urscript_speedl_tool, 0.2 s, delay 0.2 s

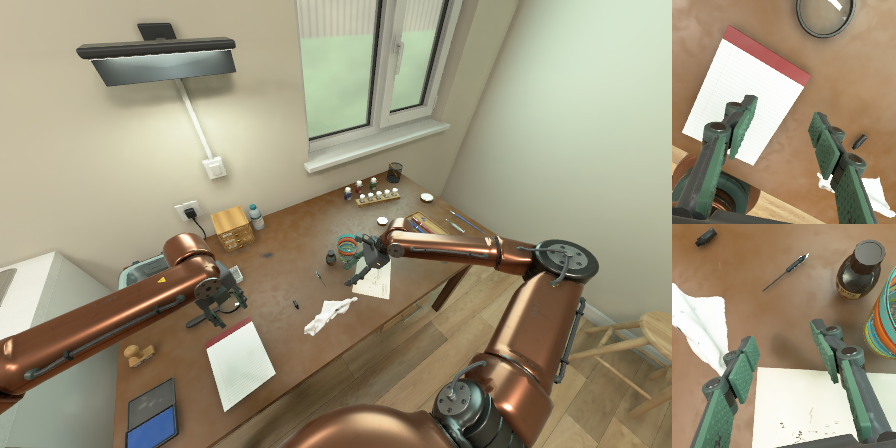R 49 723 471, -56 83 -2, -6 -1 100, 59. L -302 632 284, 0 100 0, 62 0 78, 60. Camera 1532, 0 70 71, 100 0 0

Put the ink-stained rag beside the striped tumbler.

speedl(in_tool([0.085, -0.118, 0.032, 0.24, -0.60, -0.55]), a=5) # right
rq_move(172) # right
speedl(in_tool([0.000, 0.000, 0.000, 0.00, 0.00, 0.00]), a=5) # left
rq_move(145) # left
